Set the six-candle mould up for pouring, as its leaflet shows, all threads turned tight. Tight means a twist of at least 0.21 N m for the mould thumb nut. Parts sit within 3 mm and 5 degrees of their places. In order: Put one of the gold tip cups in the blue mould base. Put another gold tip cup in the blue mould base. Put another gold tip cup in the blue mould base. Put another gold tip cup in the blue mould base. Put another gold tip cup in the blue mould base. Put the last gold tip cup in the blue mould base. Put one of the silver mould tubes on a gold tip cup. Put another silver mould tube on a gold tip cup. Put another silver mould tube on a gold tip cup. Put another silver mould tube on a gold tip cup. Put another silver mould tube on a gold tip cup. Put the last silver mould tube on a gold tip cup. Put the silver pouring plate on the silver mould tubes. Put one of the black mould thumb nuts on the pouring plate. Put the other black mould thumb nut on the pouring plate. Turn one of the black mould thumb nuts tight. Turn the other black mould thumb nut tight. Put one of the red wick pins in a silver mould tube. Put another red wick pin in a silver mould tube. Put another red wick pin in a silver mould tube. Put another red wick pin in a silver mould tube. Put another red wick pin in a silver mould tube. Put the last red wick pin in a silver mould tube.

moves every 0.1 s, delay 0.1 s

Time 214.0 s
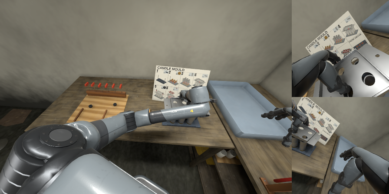C545 R622588294500600500532500595096t517487622i529606623m506607625r482607621e616554181 L562621357499600507492507401073t517497624i528408625m506408624r486458557e475602311 E527545

L499501499
L499501499
L500502500
L500503500
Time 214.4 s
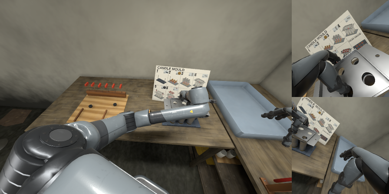C545 R622588294500600500532500595096t517487622i529606623m506607625r482607621e616554181 L562622357499600507492507401073t517497624i528408625m506408624r486458557e475602310 E527545

L500504499
L499505499
L499504499
L499504500
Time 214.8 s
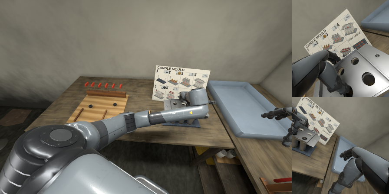C545 R622588294500600500532500595096t517487622i529606623m506607625r482607621e616554181 L562624357499600507492507401073t517497624i528408625m506408624r486458557e474603310 E527545

L500505500
L500504500
L500503499
L500502499
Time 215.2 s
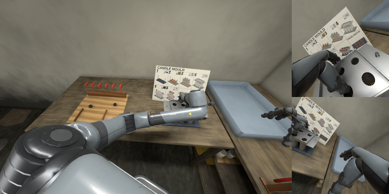C545 R622588294500600500532500595096t517487622i529606623m506607625r482607621e616554181 L562627357499600507492507401073t517497624i528408625m506408624r486458557e474603309 E527545

L500502499
L500501499
L499501500
L499501500
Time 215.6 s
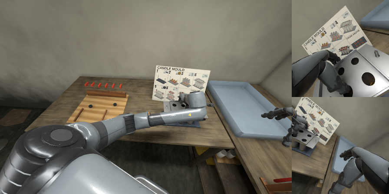C545 R622588294500600500532500595096t517487622i529606623m506607625r482607621e616554181 L562629357499600507492507401073t517497624i528408625m506408624r486458557e474604309 E527545

L500498500
hold
hold
hold
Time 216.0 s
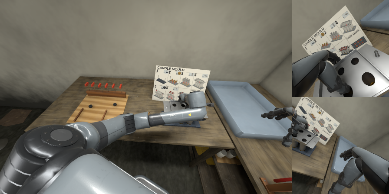C545 R622588294500600500532500595096t517487622i529606623m506607625r482607621e616554181 L562629357499600507492506401073t517497624i528408625m506408624r486458557e474604309 E527545

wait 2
L499500499t500482500i500509501m500510500
Lt500493500i500503500m500504500
Lt500501500i500499500m500499500e498496505
Li500499500m500499500
Lt500502500i500499500m500499500
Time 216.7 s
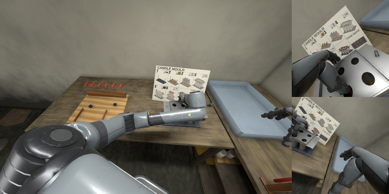C545 R622588294500600500532500595096t517487622i529606623m506607625r482607621e616554181 L562629357499600507492507401076t517499624i528407625m506407624r486458557e473603310 E527545

Lt500502500i500498500m500498500
L500500500t500504500i500497500m500497500
Lt500503500i500497500m500497500
Lt500502500i500499500m500497500r500501503
Lt500501500r500501505
Lt500501500r500501505
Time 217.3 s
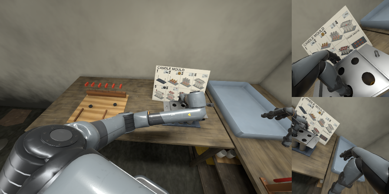C545 R622588294500600500532500595096t517487622i529606623m506607625r482607621e616554181 L562629357499600507492506401084t516503624i528403625m506403624r487458557e473603310 E527545

Li500499500r500501506
Lr500501505
Lr500501504
L500499500
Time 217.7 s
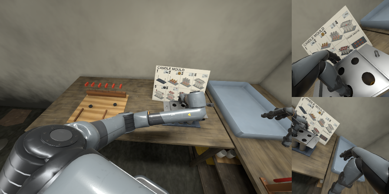C545 R622588294500600500532500595096t517487622i529606623m506607625r482607621e616554181 L562629357499600507492506401086t516504624i528402625m506402624r487460564e473603310 E527545

L500493500r500500501
L499484500
L497474500
L492468502
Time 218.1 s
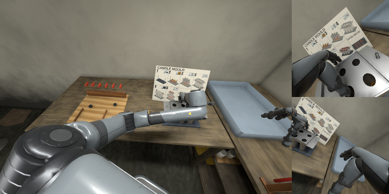C545 R622588294500600500532500595096t517487622i529606623m506607625r482607621e616554181 L562625357499600507492506401086t516504624i528402625m506402624r487460566e474602311 E527545

L480472505497500500500e488493511
L467482508494500500500e476497512
L463491509495500500500
L468496507
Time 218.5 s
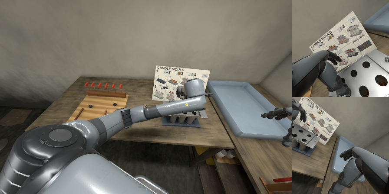C544 R622588294500600500532500595096t517487622i529606623m506607625r482607621e616554181 L553614359500600502492502400086t516504624i528402625m506402624r487460566e468600315 E527545

L481499504499500500500
L494500501
hold
hold
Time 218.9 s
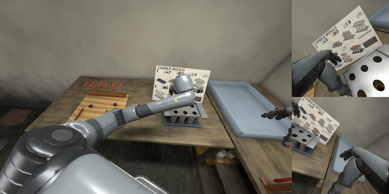C545 R622588294500600500532500595096t517487622i529606623m506607625r482607621e616554181 L545613361500600500492500400086t516504624i528402625m506402624r487460566e462602315 E527545

Lt500501500
Li500499500m500505500
Lt500504500i500497500m500522495
Lt501506499i501495499m500546476
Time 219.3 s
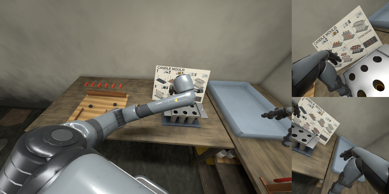C545 R622588294500600500532500595096t517487622i529606623m506607625r482607621e616554181 L545613361500600500492500400086t516505624i528402625m506402624r487460566e462602315 E527545

Lt501507498i501494499m500546459
Lm500531457
Lt500503499m500511473
hold
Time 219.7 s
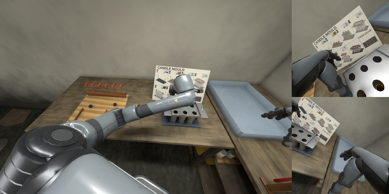C545 R622588294500600500532500595096t517487622i529606623m506607625r482607621e616554181 L545613361500600500492500400071t517511622i529395624m506453586r487460566e462602315 E527545

Lm500501497
hold
Lm500500499
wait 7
L494496501t500492502i500502501
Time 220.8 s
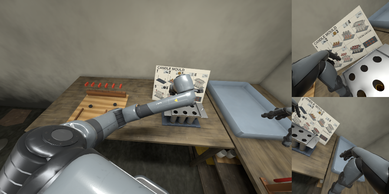C545 R622588294500600500532500595096t517487622i529606623m506607625r482607621e616554181 L545613361500600500492500400071t517513622i529394624m506456575r487460566e462602315 E527545

L486493503t500486502i499507501
L472500506t500483501i499511501
L457509509t500487500i499512500
L449513511500501500500t500490500i499512500e454508491
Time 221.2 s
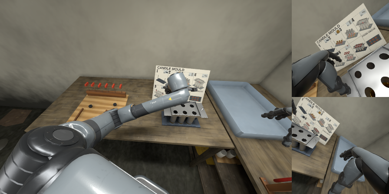C544 R622588294500600500532500595096t517487622i529606623m506607625r482607621e616554181 L535613363500600500492500400052t517498624i528404625m506456575r487460566e456603315 E527545

L448513511500502500500t500488500i499512500e452505489
L449513510500502501500i499513500e453504485
L449514510499502501500i499512500e455502483
L449514511499502500500i500505500
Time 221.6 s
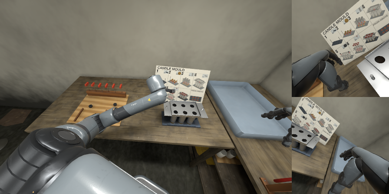C545 R622588294500600500532500595096t517487622i529606623m506607625r482607621e616554181 L513619367500600500489500401032t517486624i527419625m506456575r487460566e436606309 E527545

L448514511500502500500i500504500
L447513511
L448513511500502500500t500502500i500501500
L449514511500502501500t500495499i499507499m500500499r500500499
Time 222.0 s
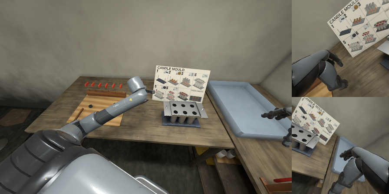C545 R622588294500600500532500595096t517487622i529606623m506607625r482607621e616554181 L490625373500600500486500401028t517484624i526424625m506456575r487460566e417606300 E527545

L449514511500502501500t500498500i500501500m500500501r500500501
L448514511500502500500t500495500i500505500m500500499r500499500
L448514511500502500500t499501500i500497500m500500501r500500501e474488478
L448513512
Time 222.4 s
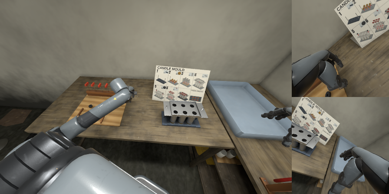C545 R622588294500600500532500595096t517487622i529606623m506607625r482607621e616554181 L467631378500600499483500401023t517481623i526428625m506456575r487459567e404602289 E527545

L449513512500501500500t500502500
L449515511500502500500
L450517510
L456521509501501501500
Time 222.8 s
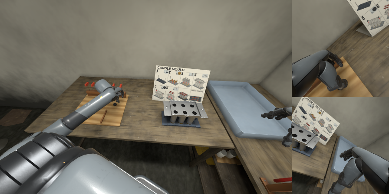C545 R622588294500600500532500595096t517487622i529606623m506607625r482607621e616554181 L444637383500600499480499402026t517483623i526425624m506456575r487460567e395597281 E527545

L464526508
L478526505
L491521502500500500500
L499511500
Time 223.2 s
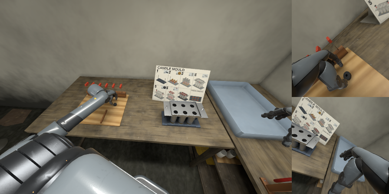C545 R622588294500600500532500595096t517487622i529606623m506607625r482607621e616554181 L431648386500600500479500402026t517483623i526425624m506456575r487460567e394597278 E527545

hold
hold
L500500500
hold
hold
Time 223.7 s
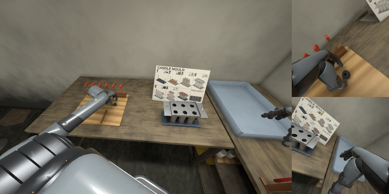C545 R622588294500600500532500595096t517487622i529606623m506607625r482607621e616554181 L431649386500600500479500402026t517483623i526425624m506456575r487460567e394598278 E527545

hold
L500506500
L499513501
L499514501
L500511500
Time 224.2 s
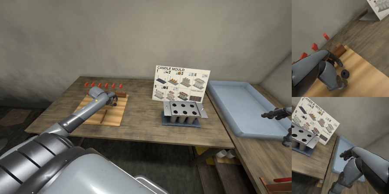C544 R622588294500600500532500595096t517487622i529606623m506607625r482607621e616554181 L431652386500600500479500402026t517483623i526425624m506456575r487460567e395599278 E527545

L500505500
hold
hold
hold
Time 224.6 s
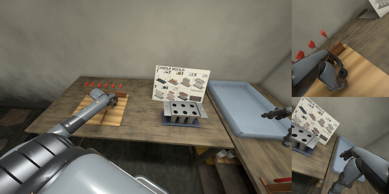C545 R622588294500600500532500595096t517487622i529606623m506607625r482607621e616554181 L431655386500600500479500402026t517483623i526425624m506456575r487460567e396600278 E527545

Lt500495500i500504500
hold
Lt500495500
Lt500496500i500503500
Lt500496500i500503500
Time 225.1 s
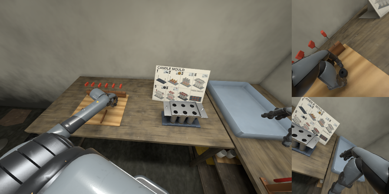C545 R622588294500600500532500595096t517487622i529606623m506607625r482607621e616554181 L431655386500600500479500402019t517478623i526429624m506456575r487460567e396599278 E527545

Li500503500
Lt500496500i500503500
Lt500496500i500503500
Lt500496500i500503500
Lt500498500i500501500m500500499
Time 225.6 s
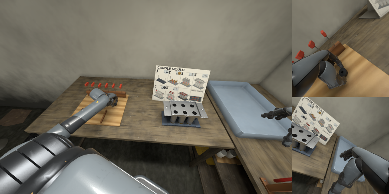C545 R622588294500600500532500595096t517487622i529606623m506607625r482607621e616554181 L431655386500600500479500402013t517474624i525433625m506456575r487460567e396599278 E527545

Lt501493498i500507498m500500497r500500498
L500501500t501487496i499512496r500500497
L500497500t501485496i499514496m500500497
L500491500i499514496m500500497r500500497
L502482499m500500497r500500497
L507473498t503486497m500500497r500500497
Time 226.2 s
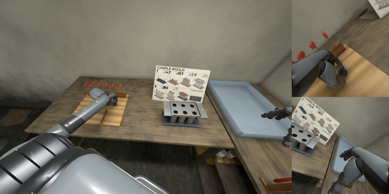C545 R622588294500600500532500595096t517487622i529606623m506607625r482607621e616554181 L431653386500600500479500402010t515472623i525434624m506456572r487460564e395599278 E527545

L517467496500501500500t504486496m500500497r500500497
L530466493
L541470491500502500500m500500497r500500497
L547477490e506500514
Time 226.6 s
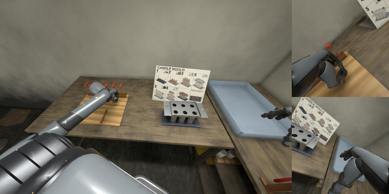C545 R622588294500600500532500595096t517487622i529606623m506607625r482607621e616554181 L438640384500600500479500402010t516472623i525434624m506456568r487460560e394597279 E527545

L550483489499502500500m500500497r500499498
L552487488499503500500
L552489488500504499500
L553488488500504499500m500499499r500499499
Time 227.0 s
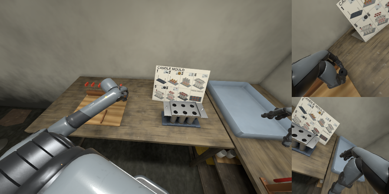C545 R622588294500600500532500595096t517487622i529606623m506607625r482607621e616554181 L460632379499600500475499403010t516472623i525434624m506456565r487459558e398598286 E527545

L552488489500503500500
L552489489500503500500
L552490488500504499500
L552489488500504499500
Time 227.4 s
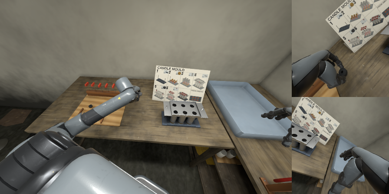C545 R622588294500600500532500595096t517487622i529606623m506607625r482607621e616554181 L483627374499600500470500404011t516472623i525434624m506455564r487458557e408602295 E527545

L551488488500503499500
L552489489500503500500
L552489489500504500500
L552489489500504499500
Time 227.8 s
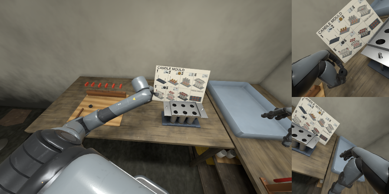C545 R622588294500600500532500595096t517487622i529606623m506607625r482607621e616554181 L506623369500600500466500406011t516472623i525434624m506455564r487458557e422604305 E527545

L552489488500504499500e539497519
L551489488500504500500e540494518
L552488488500503500500e543494515
L552489489500503499500e544493512
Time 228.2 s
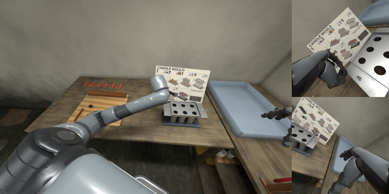C545 R622588294500600500532500595096t517487622i529606623m506607625r482607621e616554181 L529618364499600500460500408011t516472623i525434624m506455564r487458557e440604313 E527545

L552489489500503499500e543491510
L552489488500503499500
L551489488500503499500
L551488488500503499500
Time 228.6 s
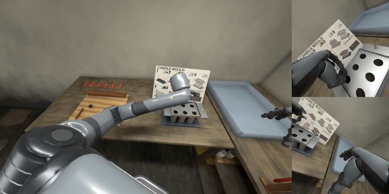C545 R622588294500600500532500595096t517487622i529606623m506607625r482607621e616554181 L553613358500600500456500410011t516472623i525434624m506455564r487458557e460599317 E527545

L552489489500503500500
L553490489500503500500e543477499
L551496488e536471503
L544505490501501499500e528470504
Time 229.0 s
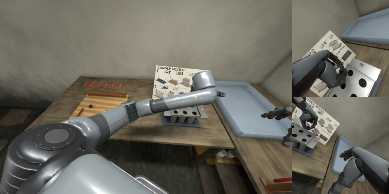C545 R622588294500600500532500595096t517487622i529606623m506607625r482607621e616554181 L576609353499600499452499412011t516472623i525434624m506455564r487458557e480591317 E527545

L531513494t504486496r500499499e519483499
L515517497500501498500e509497497
L504515499
L499508500
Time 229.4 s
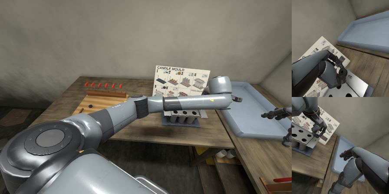C545 R622588294500600500532500595096t517487622i529606623m506607625r482607621e616554181 L590613350499600500451500413011t517472623i525434624m506455564r486457556e489583317 E527545

L499503500500500500500
hold
L500499500
hold
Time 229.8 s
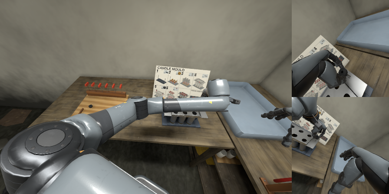C545 R622588294500600500532500595096t517487622i529606623m506607625r482607621e616554181 L590615350500600500451500413011t517472623i525434624m506455564r486457556e489584317 E527545

hold
hold
L499502500
L499504499501500499500
L499505499
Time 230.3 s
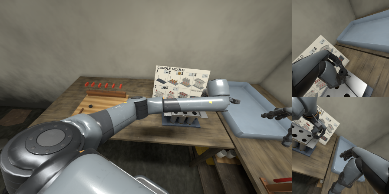C545 R622588294500600500532500595096t517487622i529606623m506607625r482607621e616554181 L590615350500600500451500413011t517472623i525434624m506455564r486457556e488584317 E527545

L499505500
L500506500
L500506500
L500505500
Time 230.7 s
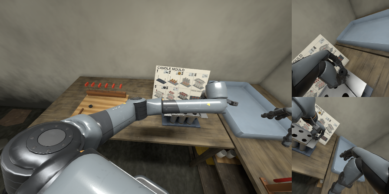C545 R622588294500600500532500595096t517487622i529606623m506607625r482607621e616554181 L590618350501600501451501413011t517472623i525434624m506455564r486457556e488586317 E527545

L499505500
L499505500
L500505500
L500506500
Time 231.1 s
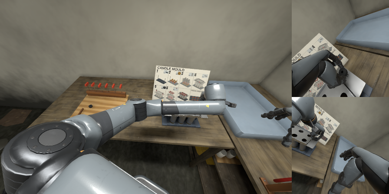C545 R622588294500600500532500595096t517487622i529606623m506607625r482607621e616554181 L590620350501600501451501413011t517472623i525434624m506455564r486457556e487587316 E527545

L500506499
L500505499
L500505500
L500505500
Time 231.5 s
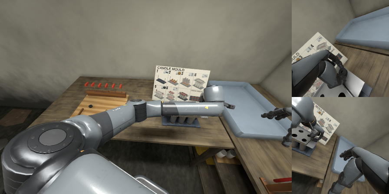C545 R622588294500600500532500595096t517487622i529606623m506607625r482607621e616554181 L590623350501600501451501413011t517472623i525434624m506455564r486457556e487587316 E527545

hold
L500500500
L500500500
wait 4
Lt502488497
L499500500t501495499i499506498
Lt500501500i500499500
hold
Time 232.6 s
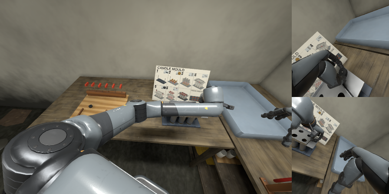C545 R622588294500600500532500595096t517487622i529606623m506607625r482607621e616554181 L590624350501600501451501413012t517473623i525433624m506455564r486457556e487588316 E527545

Lt500502500i500499500
Lt500502500i500498500
Lt500504500i500497500
Lt500508500i501493500m500501505r500502504
Lm500500506r500503506
Li500497500m500500506r500502508
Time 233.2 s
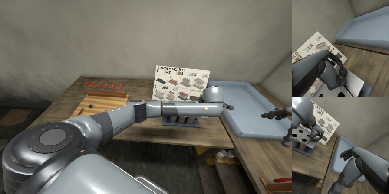C545 R622588294500600500532500595096t517487622i529606623m506607625r482607621e616554181 L590624350501600501451501413021t517479623i526427625m506456566r487458558e487588316 E527545

Lm500500506
Lm500501505r500500505
L500499499
L500492499m500500502
